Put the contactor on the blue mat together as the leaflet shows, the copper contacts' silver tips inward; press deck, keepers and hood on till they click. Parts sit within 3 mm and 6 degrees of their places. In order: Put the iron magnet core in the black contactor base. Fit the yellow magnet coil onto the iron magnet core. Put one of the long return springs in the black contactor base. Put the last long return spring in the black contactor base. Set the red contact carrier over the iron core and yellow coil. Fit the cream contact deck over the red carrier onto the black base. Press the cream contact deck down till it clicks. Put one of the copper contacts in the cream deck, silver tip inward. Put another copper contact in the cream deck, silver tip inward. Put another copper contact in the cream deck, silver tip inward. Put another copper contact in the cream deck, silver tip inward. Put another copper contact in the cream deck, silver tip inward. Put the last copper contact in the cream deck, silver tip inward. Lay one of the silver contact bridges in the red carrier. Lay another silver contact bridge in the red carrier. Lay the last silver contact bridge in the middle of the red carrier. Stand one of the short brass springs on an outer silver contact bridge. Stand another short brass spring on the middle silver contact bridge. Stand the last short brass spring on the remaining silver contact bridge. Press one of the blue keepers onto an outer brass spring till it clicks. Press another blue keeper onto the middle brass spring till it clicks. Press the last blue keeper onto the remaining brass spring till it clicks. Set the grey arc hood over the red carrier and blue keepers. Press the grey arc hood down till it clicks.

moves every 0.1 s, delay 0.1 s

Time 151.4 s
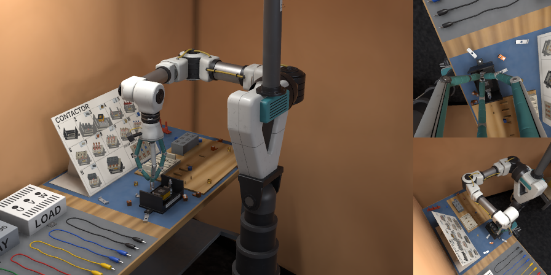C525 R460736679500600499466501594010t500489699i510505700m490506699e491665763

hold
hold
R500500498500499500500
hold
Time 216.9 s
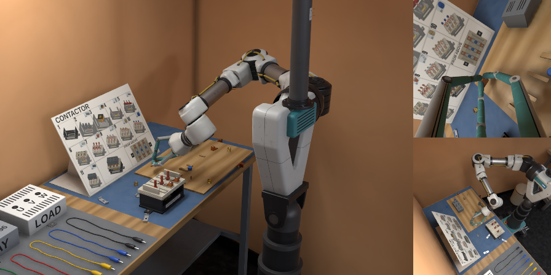C525 R457751743439563549549578461006t500493697i510502699m490502699e549666772

R496516496508501513500e446469473
R496511501507501511500e431446459
R498504505506501507500e447454465
Re474474480
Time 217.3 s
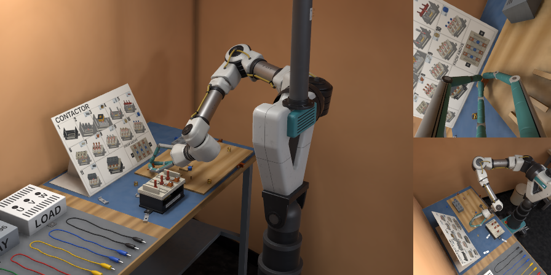C525 R454755743431548554536588469006t500493697i510502699m490502699e535661764

hold
hold
hold
R500503498
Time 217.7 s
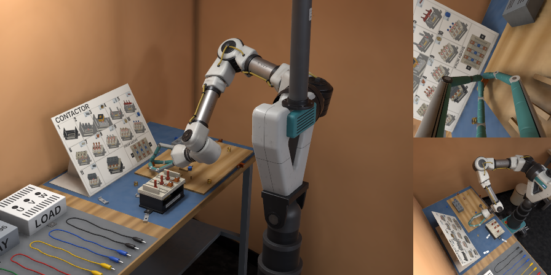C525 R455755745431546556535589470006t500493697i510502699m490502699e528654759

R500506498
R500508498
R500506499e497504498
Rt500497500i495501498m505500498
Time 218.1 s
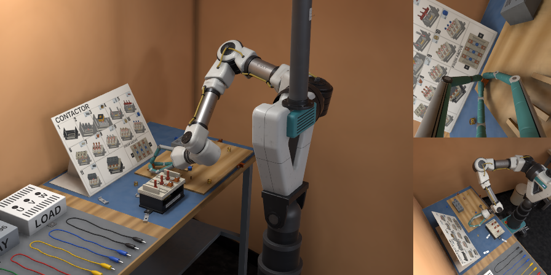C525 R455757745431546556535589470006t500493697i510502699m490502699e527656759

Rt500492502i501504500m499504500
Rt500489502i505507501m495507501
Rt500491502i506506501m494506501
Ri505504501m495504501
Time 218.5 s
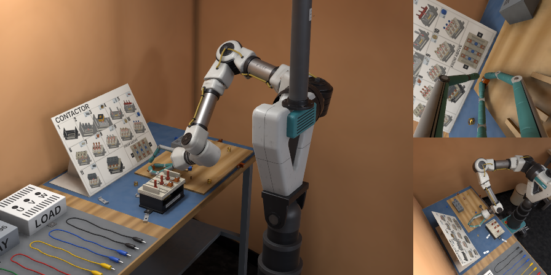C525 R455757745431546556535589470018t500484699i513507699m487507699e527656758

Ri502501500
Rm497504501
hold
Rm497504501
Rm497505501
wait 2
R499495500494500492500m498505501
R498490501487500484500m498506501
